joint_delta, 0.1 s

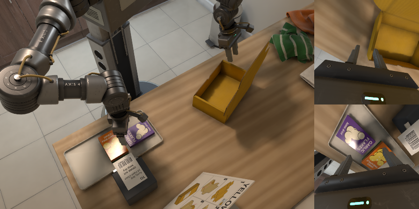R joints 95 65 -115 125 -71 -10 -68, 377 -410 944, 0 0 -100, 58 -81 0, 90. L joints 97 18 -115 113 -69 -23 5, 520 142 968, 34 1 -94, 4 -100 0, 40. Torso joints 820. Base. Camera 789 -677 1825, -37 41 -83, 79 61 -5

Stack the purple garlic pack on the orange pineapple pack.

R526476473508510507437500 L504501502503498504502500 T496 B500500500
